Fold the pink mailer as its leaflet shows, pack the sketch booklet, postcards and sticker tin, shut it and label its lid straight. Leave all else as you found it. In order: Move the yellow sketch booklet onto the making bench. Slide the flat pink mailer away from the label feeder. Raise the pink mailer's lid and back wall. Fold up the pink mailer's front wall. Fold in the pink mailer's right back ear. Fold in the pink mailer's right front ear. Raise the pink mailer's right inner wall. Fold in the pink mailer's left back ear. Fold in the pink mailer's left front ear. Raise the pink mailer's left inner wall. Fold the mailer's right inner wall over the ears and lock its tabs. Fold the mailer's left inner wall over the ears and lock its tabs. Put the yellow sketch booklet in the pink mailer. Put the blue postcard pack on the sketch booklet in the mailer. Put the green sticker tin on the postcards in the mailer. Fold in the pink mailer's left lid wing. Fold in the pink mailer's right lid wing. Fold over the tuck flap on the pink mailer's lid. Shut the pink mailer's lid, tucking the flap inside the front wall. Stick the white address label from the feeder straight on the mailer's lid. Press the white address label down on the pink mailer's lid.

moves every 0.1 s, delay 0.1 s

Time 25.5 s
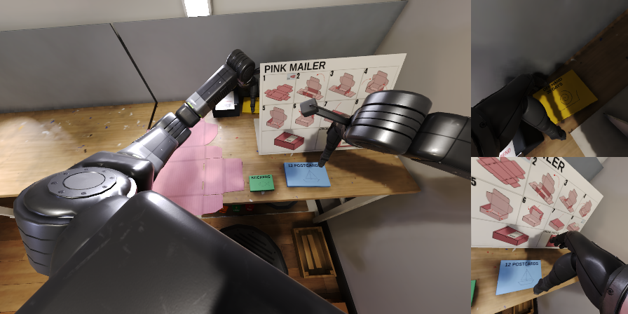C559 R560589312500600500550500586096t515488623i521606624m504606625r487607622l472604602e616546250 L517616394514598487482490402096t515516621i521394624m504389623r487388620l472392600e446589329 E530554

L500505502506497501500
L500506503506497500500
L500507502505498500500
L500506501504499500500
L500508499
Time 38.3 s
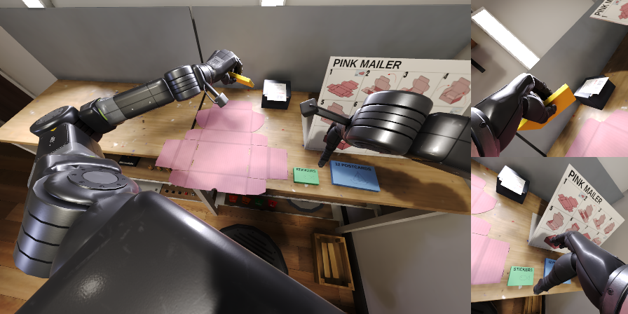C559 R560589311500600500550500586096t515488623i521606624m504606625r487607622l472604602e620546248 L498577380530575558443563448007t516464623i521441625m505444625r488447621l472445610e400567318 E530554

B441528567
B444527564
B449524559
B456521552
B464518543
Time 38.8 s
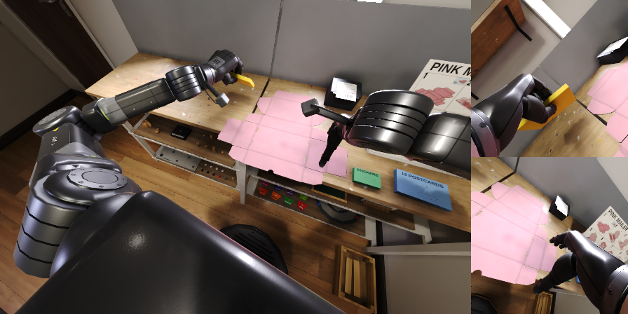C559 R561588312500600500550500586096t515488623i521606624m504606625r487607622l472604602e618546250 L499577380530575558443564448007t516464623i521441625m505444625r488447621l472445610e397568315 E530554

B473514531
B484509519
B494504507
hold
hold
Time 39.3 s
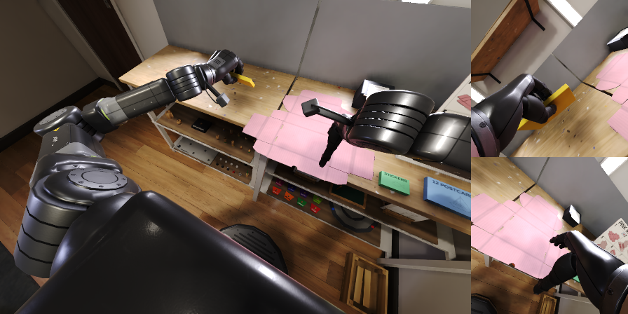C559 R561589312500600500550500586096t515488623i521606624m504606625r487607622l472604602e618546250 L499577381530575558443564448007t516464623i521441625m505444625r488447621l472445610e397568315 E530554

Lt498482493m500507496r500503499
hold
hold
hold
hold
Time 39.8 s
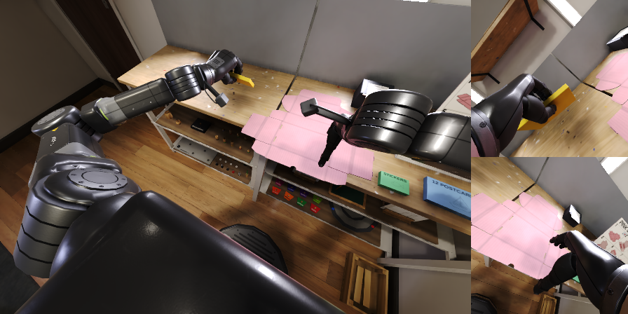C559 R561589312500600500550500586096t515488623i521606624m504606625r487607622l472604602e617546250 L498577381530575558443563448007t516464623i520441625m504444625r488447621l472445610e396567314 E530554

hold
hold
hold
L490510499503504496500
L480523499506507493500
L477529497507509492500e476494473
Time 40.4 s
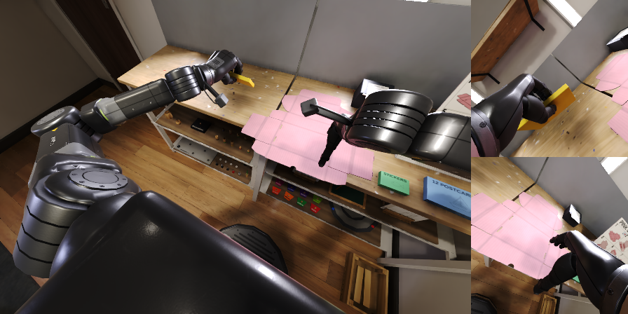C559 R561589312500600500550500586096t515488623i521606624m504606625r487607622l472604602e616546250 L498577381531575559443564448007t516464623i520441625m504444625r488447621l472445610e394567313 E530554

L482525496507509493500
L485524497506508493500
L483527497506506493500
L479533498507505492500
L476536498509505491500t498483494m500506497r501504498
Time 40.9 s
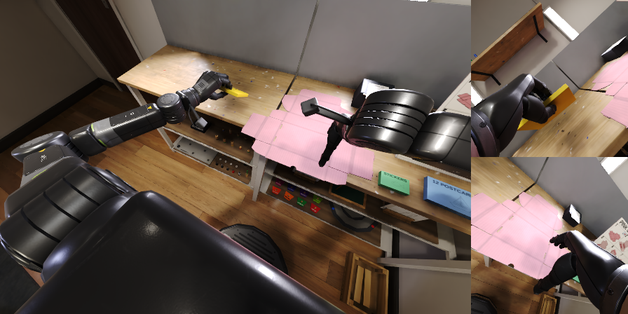C559 R561589312500600500550500586096t515488623i521606624m504606625r487607622l472604602e616546250 L488592380550562560447577465007t515464623i520441625m504444625r488447621l472445610e387577298 E530554

L476538497510505490500
L480537496509504490500
L485534496508503491500r500502499
L491528497506502493500
L496522498504502496500
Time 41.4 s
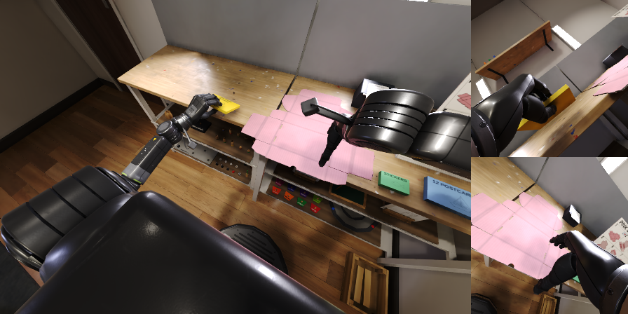C559 R561588312500600500550500586096t515488623i521606624m504606625r487607622l472604602e617546250 L477610379563543564459589481007t515465623i520442625m504444624r488448621l472445610e405611276 E530554

L499517499502501498500
L500515499
L501513499
L501512499501500500500
L501509499t499480493i500513495m500505498
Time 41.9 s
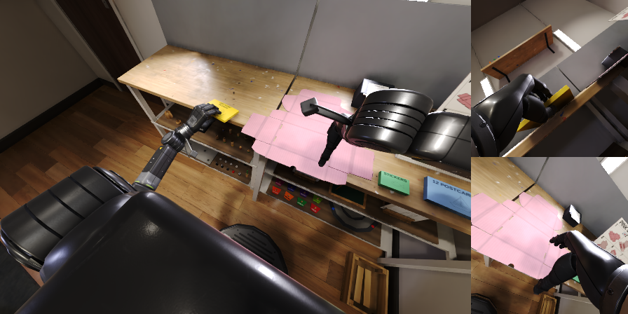C559 R561589312500600500550500586096t515488623i521606624m504606625r487607622l472604602e616546250 L476619379566538565462591485008t515465623i520442625m504444624r488448621l472445610e413617273 E530554

L501507500500500500500
L501504500
hold
hold
Lt499480493i499511496m501504498r500501500
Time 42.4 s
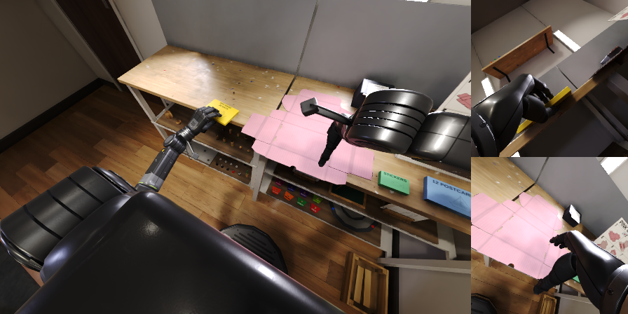C559 R561588312500600500550500586096t515488623i521606624m504606625r487607622l472604602e616546250 L476623379567537565463592486009t515467624i521442625m503444624r488448621l472445610e415618273 E530554

L502500500t499490497i500505498m500502499
Lt500501500i501500500m499500500r500500499
L503500501i500499500m500499500r500499500l500499500
L503499501
L503498500t499500500i500499500m500499500r500498500l500498500
L501497498m500499500r500499500
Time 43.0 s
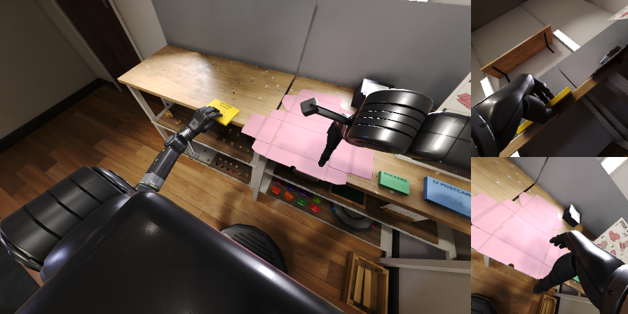C559 R560589312500600500550500586096t515488623i521606624m504606625r487607622l472604602e616546250 L477623379566537565463592485013t515469624i521441625m503443624r488447621l473445610e415618274 E530554

L495496493t500506499i500493500m500491500r500492500l500492500e497499492
L488496487499500501500t500502499i500496500m500495500r500492501l500494500e492497486
L485495485498498502500t500507500i500492501m500491501r500488500l500487500
L486494489497496503500t500507500i500493500m500492501r500490500l500491500
L490491495496492505500r500490500l500492500
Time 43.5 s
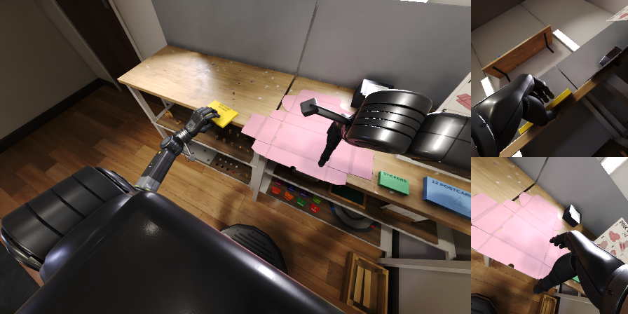C559 R561589312500600500550500586096t515488623i521606624m504606625r487607622l472604602e616546250 L473622376565539565462591483024t515474624i521435625m503436624r488438621l473436610e412617269 E530554

L494488500493487506500l500495500
L500489506491485507500i500499500
L505493511491486508500t500499500m501499500
L508496514492490507500
L509498515493495506500t501497500
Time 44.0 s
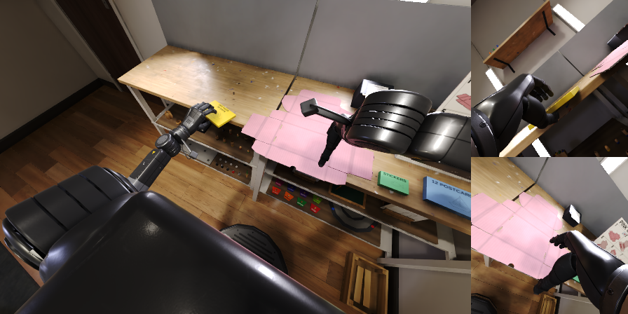C559 R561589312500600500550500586096t515488623i521606624m504606625r487607622l472604602e616546250 L470619378547554570457583465037t515481624i521429625m504429625r488428621l473427610e402611267 E530554

L510498515494498504500
L511498514495499504500t500501501i500496501m500496500r500496500l500496500
L512496511495499504500t500503501
L509494508494498505500
L506488504492493506500t500506500i500495500m500496500r500495500l500495499
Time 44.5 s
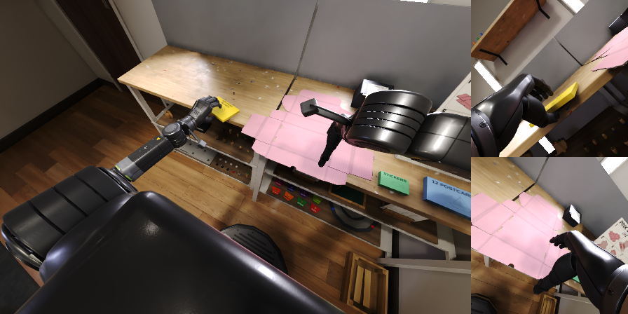C559 R561589312500600500550500586096t515488623i521606624m504606625r487607622l472604602e616546250 L475619384538565566453575454041t515481625i521426626m504425625r488425621l473424610e395599283 E530554

L504484500489489507500t500502499i500499499m500499500r500499500l500499500
L503481499488489508500t500508499i500494499m500494500r500494500l500494500
L504480502487490508500t500503499i500498500m500499500r500499500l500499500
L514478507486494506500t500507500i500493500m500493500r500494500l500495500e511478533
L528478511485498505500t500501500i500497500m500497500r500498500e523498533
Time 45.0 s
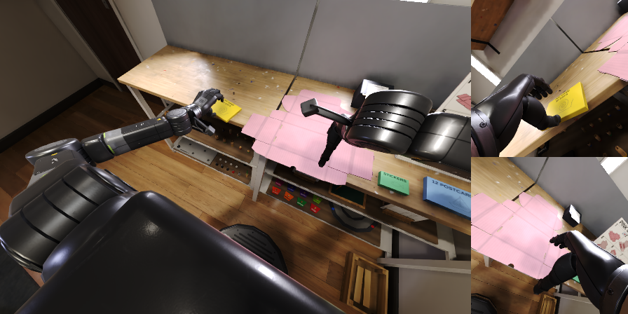C559 R561589312500600500550500586096t515488623i521606624m504606625r487607622l472604602e617546250 L477612386520579558454559434054t515489624i521421625m504420625r487420621l473418610e389577301 E530554

L542479513486503503500t500505500i500492500m500492500r500492500l500492499
L550480513488505502500t500501500i500498500m500498500r500497500l500497500
L550487508491508500500t500506500i500493500m500493500r500493500l500494499
L546494502494510499500t500506500i499494500m500494500r500494500l500495499
L543500497496513498500t500505500
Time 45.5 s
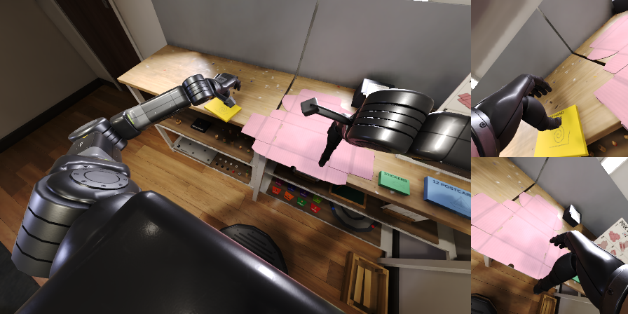C559 R561589312500600500550500586096t515488623i521606624m504606625r487607622l472604602e616546250 L496604391517591538448540425065t515493624i522414625m504414625r487413621l473411609e405580317 E530554

L544503493497517498500i500498500
L543505492498519498500
L541506491498520498500
L534507491498518499500
L527506491499516499500
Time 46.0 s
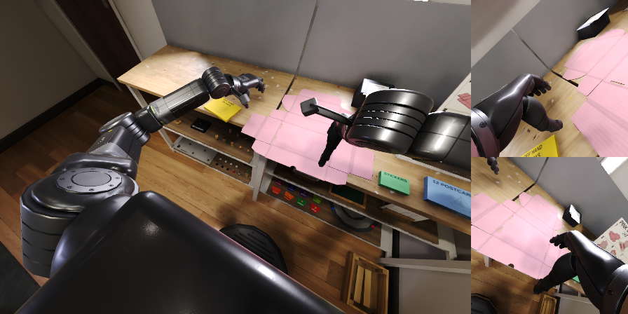C559 R560588312500600500550500586096t515488623i521606624m504606625r487607622l472604602e616546250 L518607388528593525429538441075t515498624i521409625m504408625r487408621l473408608e418582325 E530554

L515503494500510499500
L505500497
hold
hold
hold
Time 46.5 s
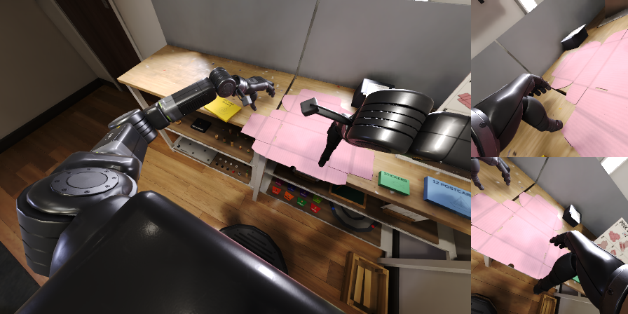C559 R560588312500600500550500586096t515488623i521606624m504606625r487607622l472604602e616546250 L525609385532593520421538452075t515498624i521409625m504408625r487408621l473408608e423582327 E530554

E491500
E468500
E436500
E410499
E401499
E414499
